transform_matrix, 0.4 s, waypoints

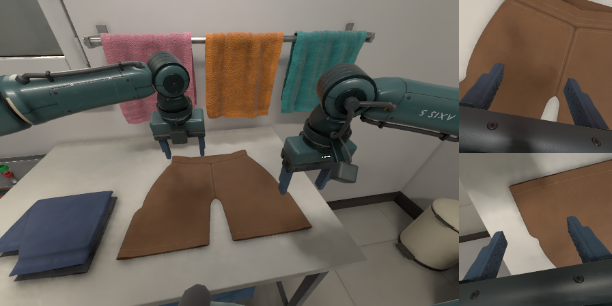R 358 -209 903, 8 0 -100, -1 100 0, 76. L 511 42 909, 22 0 -97, 1 -100 0, 76. Base. Camera 115 -13 1194, 79 -12 -60, -15 -99 0
right matrix: -0.996 -0.006 0.084 0.358 -0.006 1.000 -0.002 -0.209 -0.084 -0.003 -0.996 0.903; gripper: 0.076
left matrix: 0.975 0.010 0.223 0.511 0.010 -1.000 0.004 0.042 0.223 -0.002 -0.975 0.909; gripper: 0.076
base: 0.000 0.000 0.000

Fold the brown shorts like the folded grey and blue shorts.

right matrix: -0.990 -0.011 0.142 0.358 -0.011 1.000 0.000 -0.209 -0.142 -0.002 -0.990 0.890; gripper: 0.064
left matrix: 0.921 0.011 0.389 0.561 0.010 -1.000 0.005 -0.024 0.389 -0.001 -0.921 0.887; gripper: 0.063
